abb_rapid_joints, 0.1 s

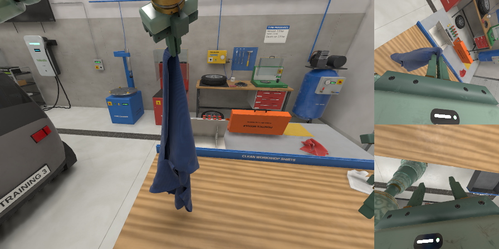R joints 90 79 -78 114 -130 128 -30, 355 -403 1313, -2 0 -100, 34 -94 -1, 59. L joints 135 16 -97 74 -123 103 66, 546 87 1627, 72 6 -70, 48 -76 43, 4. Torso joints 576. Base. Head 6 29. Camera 106 9 1641, 87 9 -48, 10 -100 0
T_ROB_R: MoveAbsJ [90.3,78.9,-77.5,113.8,-130.0,127.8,-30.1], vmax, fine, tool0;
T_ROB_R: g_MoveTo 59.5;
T_ROB_L: MoveAbsJ [135.0,16.1,-97.0,73.6,-123.1,102.9,65.7], vmax, fine, tool0;
T_ROB_L: g_MoveTo 4.5;
Set_torso [576.0];
Set_base [0.0,0.0,0.0];
Set_head [5.7,28.6];

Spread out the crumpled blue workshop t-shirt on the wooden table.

T_ROB_L: MoveAbsJ [134.7,14.8,-96.1,68.4,-119.9,106.0,64.7], vmax, fine, tool0;
T_ROB_L: g_MoveTo 2.3;
Set_base [-0.2,0.3,0.0];
